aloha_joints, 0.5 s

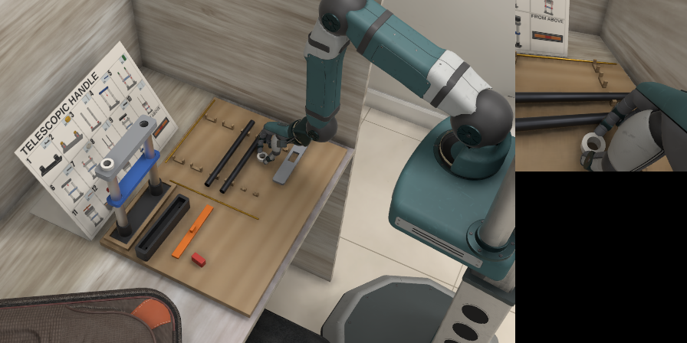R joints 3 66 117 -46 37, 551 11 41, 21 35 -91, 86 -52 0, 11, tips 15 29 124, 15 66 125, 6 44 65. Torso joints 745. Base. Camera -82 989 1456, 34 -51 -79, -83 -56 1
[0.044, 1.156, 2.042, -0.810, 0.641, 0.11, 0.015, 0.029, 0.124, 0.015, 0.066, 0.125, 0.006, 0.044, 0.065, 0.745, 0.000, 0.000, 0.000]

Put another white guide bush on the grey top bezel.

[-0.023, 0.973, 2.086, -0.670, 0.620, 0.00, 0.016, 0.040, 0.121, 0.017, 0.055, 0.122, 0.006, 0.044, 0.063, 0.745, 0.000, 0.000, 0.000]
